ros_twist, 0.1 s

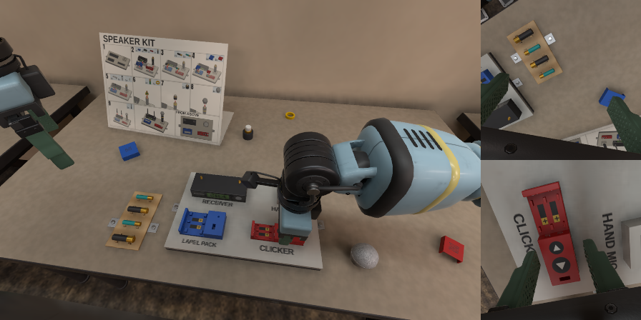R 403 -59 54, 0 1 -100, 100 0 0, 49. L 420 360 240, -1 0 -100, 66 75 -1, 110. Base. Camera 207 11 483, 66 9 -75, 13 -99 0

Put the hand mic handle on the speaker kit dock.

right_twist: {linear: {x: 0.105, y: -0.168, z: 0.112}, angular: {x: 0.00, y: 0.00, z: 0.00}}
right_gripper: {position: 0.054}
left_twist: {linear: {x: 0.000, y: 0.000, z: 0.000}, angular: {x: 0.00, y: 0.00, z: 0.00}}
left_gripper: {position: 0.110}
cmd_vel: {linear: {x: 0.000, y: 0.000}, angular: {z: 0.00}}
